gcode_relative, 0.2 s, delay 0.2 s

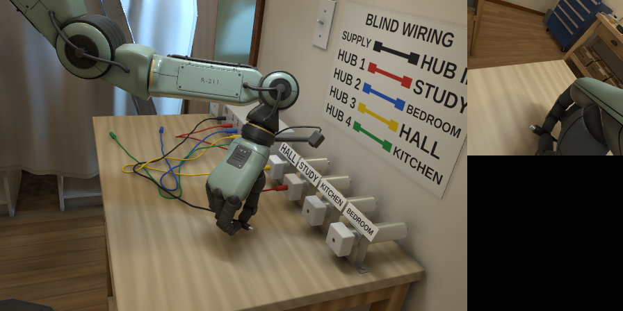R 570 -314 868, 9 6 -99, -86 -50 -11, 0, tips 22 44 127, 25 67 130, 8 54 76, -14 52 67. Base. Camera 300 -871 1315, 36 82 -44, 93 -35 11

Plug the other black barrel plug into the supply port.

G91 G1 X-5.5 Y-10.2 Z0.4 A0.0 B0.0 C-0.8 S0.0
M100 (base) 0.0 0.0 1.3
